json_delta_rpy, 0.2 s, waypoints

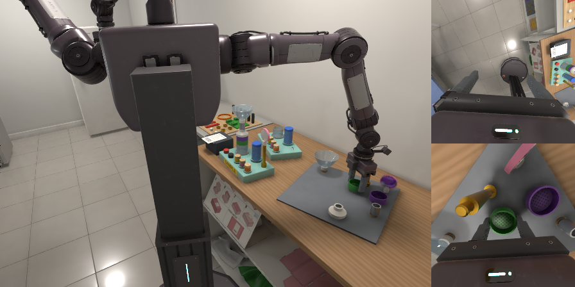R 50 -685 36, 0 0 -100, -100 -2 0, 56. L 483 251 507, 0 0 -100, 0 -100 0, 110. Base. Camera -729 -56 662, 89 -9 -44, -12 -99 -5

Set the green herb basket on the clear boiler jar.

{"right": {"position": {"x": 7.7, "y": 3.2, "z": 24.9}, "rotation": {"roll": 0.1, "pitch": 0.1, "yaw": 0.5}, "grip": 0.42}, "left": {"position": {"x": 0.0, "y": 0.2, "z": 0.0}, "rotation": {"roll": 0.0, "pitch": 0.1, "yaw": 0.0}}, "base": {"forward": 0.1, "left": 0.0, "turn_left": 0.0}}
